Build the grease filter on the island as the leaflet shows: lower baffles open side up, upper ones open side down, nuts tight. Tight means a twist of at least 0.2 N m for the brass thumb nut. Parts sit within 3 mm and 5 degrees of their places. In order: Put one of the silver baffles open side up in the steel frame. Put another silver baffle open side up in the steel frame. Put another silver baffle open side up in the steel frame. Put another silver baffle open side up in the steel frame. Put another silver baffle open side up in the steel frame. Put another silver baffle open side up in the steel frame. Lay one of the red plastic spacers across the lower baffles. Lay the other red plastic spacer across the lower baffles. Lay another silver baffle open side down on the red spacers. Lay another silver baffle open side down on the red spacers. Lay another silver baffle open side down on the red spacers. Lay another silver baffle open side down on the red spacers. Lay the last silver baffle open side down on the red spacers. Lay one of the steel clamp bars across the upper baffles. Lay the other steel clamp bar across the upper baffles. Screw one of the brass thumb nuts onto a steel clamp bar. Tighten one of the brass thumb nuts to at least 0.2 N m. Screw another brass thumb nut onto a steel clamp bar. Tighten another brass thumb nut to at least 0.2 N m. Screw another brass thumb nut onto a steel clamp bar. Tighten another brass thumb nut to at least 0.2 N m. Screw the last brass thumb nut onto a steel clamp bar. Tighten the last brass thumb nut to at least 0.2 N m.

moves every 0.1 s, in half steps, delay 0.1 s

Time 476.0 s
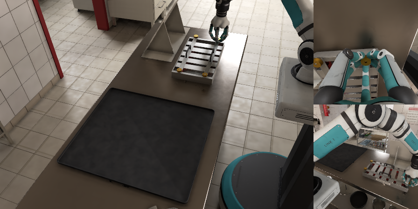C544 R583715614500600500520500402021t500482646i517495646m512515646r489515646l483494646e618596535

hold
hold
R500494496500544500500
R500494496500588500500
R500492496500606500500
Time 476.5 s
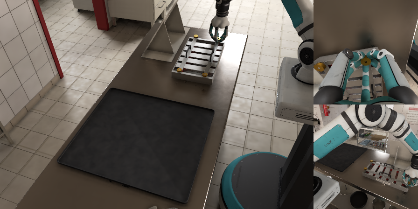C544 R583715614500600500499500400021t500482646i517494646m512515646r489515646l483494646e618596535

R500492496500608500500i488505493m489489492
R500494496500608500500
R500492496500608500500
R500492496500608500500
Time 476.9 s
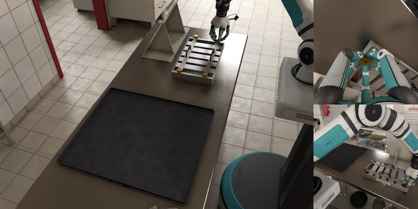C544 R583715614500600500421500438021t500482646i517494646m511515646r489515646l483494646e618596535

R500494496500608500500
R499492497500608500500
R499492497500608500500
R499492497500608500500
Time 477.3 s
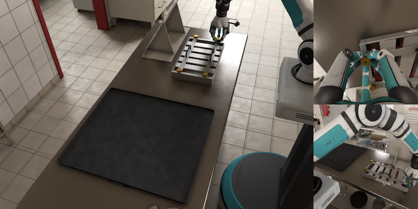C544 R583715614500600500401500513021t500482646i517494646m511515646r489515646l483494646e618596535

R499492497500608500500
R499492497500608500500
R499492497502608501500
R501492498502606501500
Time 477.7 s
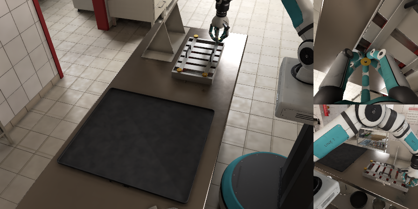C544 R583715614500600500440500580021t500482646i517494646m511515646r489515646l482494646e618596535

R501492498500606500500
R501492498500608500500i489504494l512507493
R502492496500608500500
R502492496500606500500
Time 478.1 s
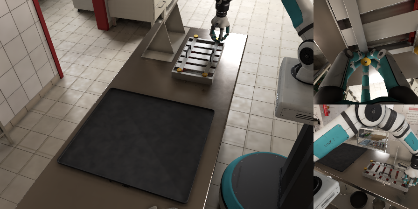C544 R583715614500600500516500599021t500482646i517495646m511515646r489515646l482494646e618596535

R502492496500606500500
R502492496502606501500
R502492496502608501500
R502492496500608500500
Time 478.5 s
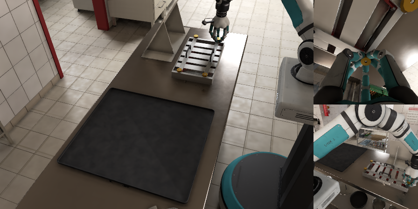C544 R583715614500600500581500558021t500482646i517494646m512515646r489515646l483495646e618596535

R502492496500606500500
R502492496500606500500
R502492496500606500500
R502492496500608500500t500508497i490505494m490489492r506490494l511506494
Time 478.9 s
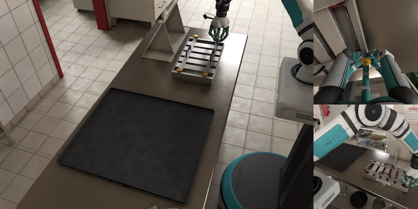C544 R583715614500600500600500493021t500482646i517494646m512515646r489515646l483494646e618596535

R502492496500608500500t500503498i495502497m495495496r503495497l505503497
R502492496500606500500t500500499i501500500m500501500r500501500l500500499
R502492496500550500500t500500499l499500500
R502494496500466500500t500500499m500501500r499501500
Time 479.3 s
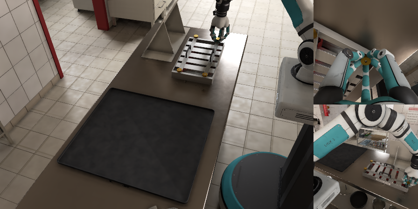C544 R583714614500600500568500427024t500480646i519494646m513516647r489516646l482494646e618596535

R502498496500412500500t500499500i500500499l499500500
R502500496500396500500t500498500i501499500m501501500r499501500l498500500
R499500497500392500500t500497500i502498499m502502500r499502500
R499498497500392500500
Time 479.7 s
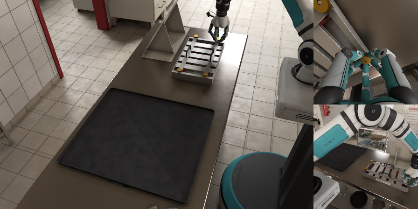C544 R583714614500600500600500490027t500478646i520493646m513518647r488517646l480494646e618596535

R502498496500394500500t500499500i502499500l499499500
R502498496500394500500r499501500l499499500
R501498498500394500500t500499501i501500501m500501500l499499500
R501496498500394500500l499500500
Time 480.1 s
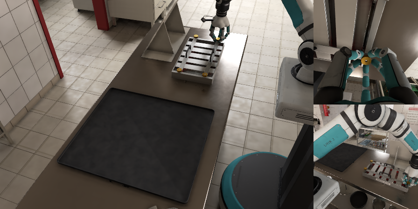C544 R583714614500600500577500564030t500477646i522493646m514519647r487518646l479493646e618596535

R501496498500394500500l499500500
R502498496500392500500
R501498498500392500500
R501498498500394500500
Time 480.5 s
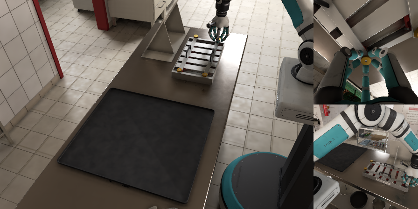C544 R583714613500600500508500600031t500476647i522493646m514519647r487519646l478493646e618596535

R501498498500394500500
R502498496500394500500
R502496496500394500500
R501496498500394500500
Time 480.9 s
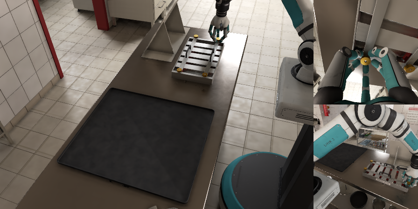C544 R583714613500600500435500576031t500476647i522493646m514519647r487519646l478493646e618596535

R501498498500394500500
R501498498500394500500
R501498498500394500500
R501498498500394500500
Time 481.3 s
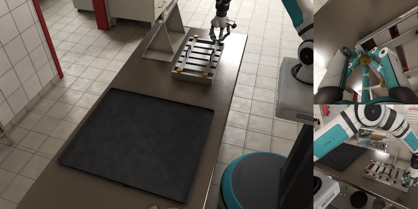C544 R583714614500600500401500516031t500476647i522493646m514519647r487519646l478493646e618596535

R502498496500394500500
R502496496500392500500
R501496498500392500500
R501498498500394500500
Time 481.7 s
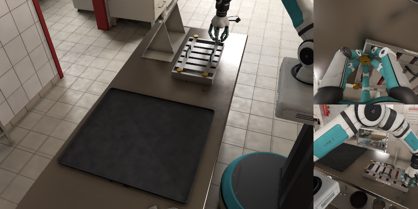C544 R583714614500600500426500433031t500476647i522493646m514519647r487519646l478493646e618596535

R501498498500394500500
R501498498502394501500t500503500i498501500m498498500r501499500l502501500
R502498496502394501500t500505500i496501500m497496500r502497500l504501500
R502496496500406500500t500505500i495501500m497496500
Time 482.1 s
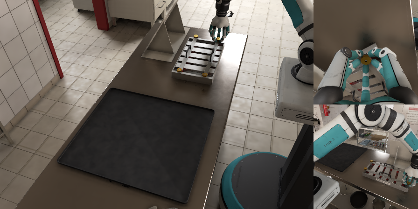C544 R583714613500600500495500400028t500478647i521493647m513518647r487518646l479493646e618596535

R501496498500446500500t500505500i495501500m497496500r502497500l504501500
Rt500500499i496502500m498496500r502497501l505502500
Rt500502499i497501499m499497499r500499500l502501499
R502498496500500500500t500506496i492502495m495493495r504495496l508503495
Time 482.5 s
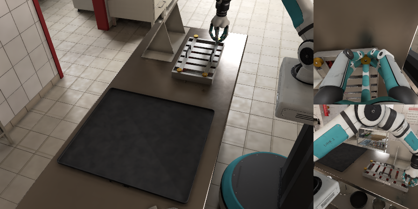C544 R583714614500600500519500402023t500480647i519494648m511516648r489516647l481494648e618596535

R501500498t500510496i488503493m493490493r506492494l511504493
R501498498500514500500t500509496
R501496498500552500500i490502495m494492495l510503495
R502498496500588500500
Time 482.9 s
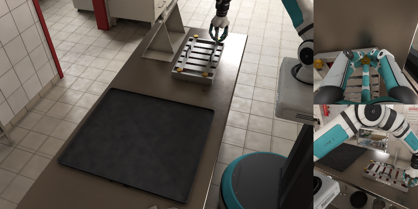C544 R583714614500600500511500401021t500482646i518495646m511515646r489515646l482494646e618596535

R502498496500604500500i489502494m493491494l511503494
R502498496500608500500t500509495i487503493m491489492r507490494l513503493
R502498496500608500500t500511495i485504492m490488492r508489493l515504492
R499496497500606500500
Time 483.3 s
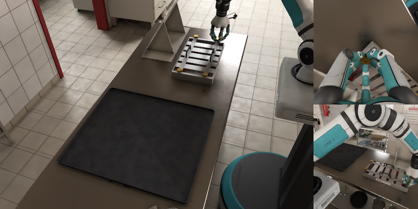C544 R583714614500600500439500421020t500482646i518495646m511515646r489515646l482494646e618596535

R501496498500606500500t500510495i486503492
R502498496500606500500l515503492
R502498496500606500500
R502496496500606500500
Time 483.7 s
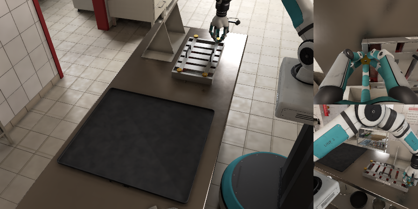C544 R583714614500600500400500498020t500482646i517495646m511515646r489515646l482494646e618596535

R502496496500606500500
R502498496500608500500
R502498496500608500500
R502496496500606500500
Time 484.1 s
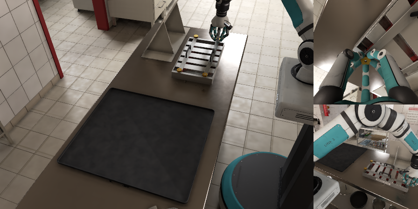C544 R583714614500600500422500563020t500482646i517495646m511515646r489515646l482494646e618596535

R502498496500606500500
R502498496500606500500
R500496496500606500500
R500496496500606500500
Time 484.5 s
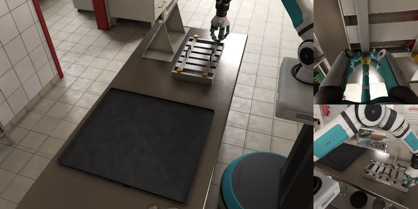C544 R583714614500600500499500600020t500482646i517495646m511515646r490515646l482494646e618596535

R502498496500608500500
R502498496502608501500
R500496496502606501500
R499498497500606500500i485502493
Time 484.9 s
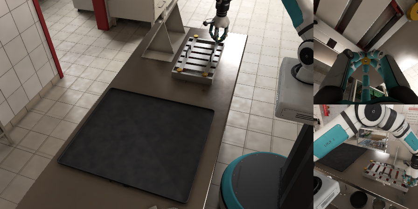C544 R583714614500600500571500570020t500482646i518495646m511515647r490515646l482494646e618596535

R499498497500606500500m489488491
R500496496500606500500
R502498496500606500500
R501498498500608500500
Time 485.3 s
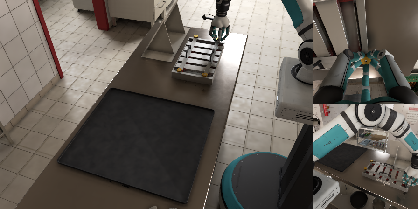C544 R583714614500600500600500499020t500482646i518495646m511515646r490515646l482494646e618596535

R499498497500608500500t500508496i488501494m491491493r506491494l512502494
R499498497500606500500t500503499i495501498m497496498r502497498l505501498
R499498497500600500500t500499500i501500500m501500500r500501500l499500500
R500498496500536500500
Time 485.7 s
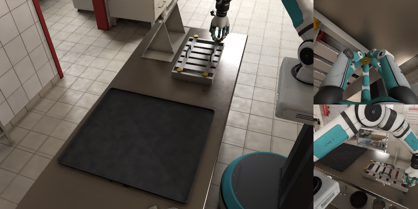C544 R583714614500600500570500429022t500481647i519494647m512515647r489516646l481494646e618596535

R502498496500452500500t500499500i501500500m500501500r499500500
R501498498500404500500t500499500r499500500l499499500
R501498498500394500500t500498500i501498500m501502500r498502500l497499500
R501498498502394501500t500497499i502498499m502503499r499503499
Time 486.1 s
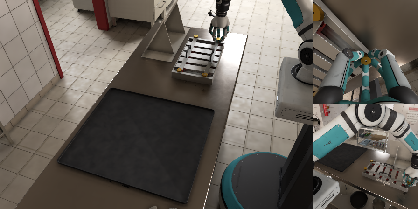C544 R583714614500600500597500475026t500479647i520494647m512517647r488517646l480494646e618596535

R501496498502394501500
R501496498500392500500r500501500
R501498498500392500500t500499500m501501500r499500501
R501498498500394500500r499500501
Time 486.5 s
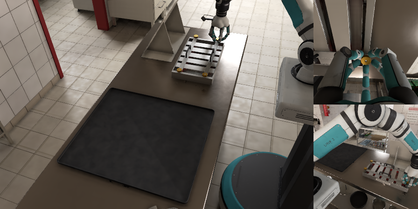C544 R583714614500600500586500552031t500477646i522493646m514519646r487519646l478493646e618596535

R502498496500394500500
R502498496500394500500r500501500l499500500
R501498498500394500500
R501496498500394500500r500501500
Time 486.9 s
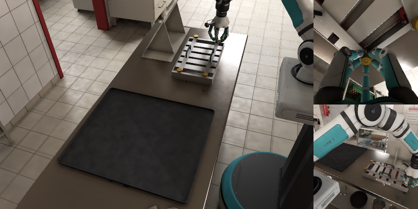C544 R583714614500600500523500597031t500477646i522493646m514519646r486519646l477493646e618596535

R501498498500394500500
R501498498500394500500
R501498498500394500500
R501496498500392500500
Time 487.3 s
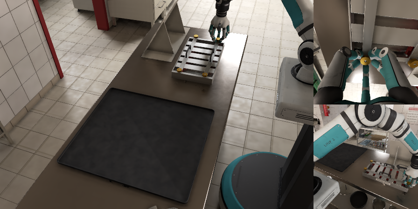C544 R583714614500600500447500585032t500476646i522493646m514519646r486520646l477493646e618596535

R502498496500392500500
R502498496500394500500
R501498498500394500500
R501496498500394500500
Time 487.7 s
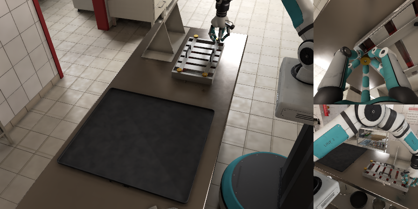C544 R583714614500600500402500521032t500476646i522493646m514519646r486520646l477493646e618596535

R501498498500394500500
R502498496500394500500
R502498496502394501500
R501496498502394501500
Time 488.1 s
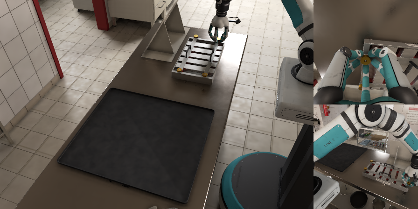C544 R583714613500600500416500446032t500476646i522493646m514519646r486520646l477493646e618596535

R501496498500394500500
R501498498500392500500
R501498498500392500500t500503500i498501500m499498500r501498500l503500500
R502498496500394500500t500504500i496501500m498497500r502496500l504501500
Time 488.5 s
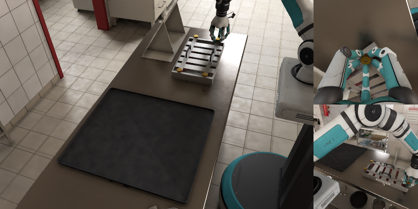C544 R583714614500600500481500402031t500477646i522493646m514519646r486519646l477493646e618596535

R502498496500414500500l504501500
R501498498502456501500t500504500i496501500m497497500r502496500l504501500
R501498498502488501500t500499500i501500500m497497500r503496500l504501500
Ri501500500m498497500r500501500l504501500
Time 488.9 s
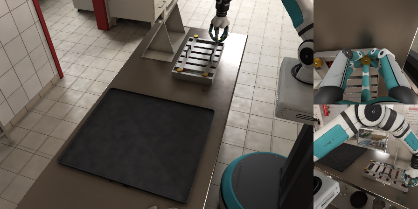C544 R583714614500600500520500402024t500480647i520494647m511516646r488516647l481494647e618596535

R501498498500500500500t500503499i496501498m499498499r502497498l503501498
R501498498t500507497i490503495m496494495r505493495l508503495
R501498498500520500500t500506498i491502497m496495497r504494497l506502496
R501496498500562500500t500506498i491503496m495494496r505494496l508503496
R502496496500594500500t500507497i489504495m494493495r506492495l510503495
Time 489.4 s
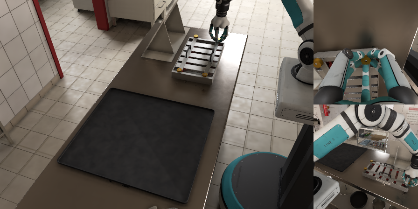C544 R583714614500600500514500401022t500481646i519494646m511515646r489515646l482495646e618596535

R502496496500606500500t500508496i488504494m493491494r507490494l511503494
R502496496500606500500t500509495i486505492m492490493r508489493l514503493
R502496496500606500500t500510495i485505492m491489493r509488492l515503492
R502496496500606500500
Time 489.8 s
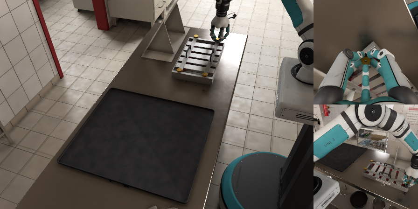C544 R583714614500600500444500417021t500482646i518494646m511515646r489515646l483495646e618596535

R502496496500608500500i486505492m492490493
R501496498500608500500
R499496497500606500500
R500496496500606500500
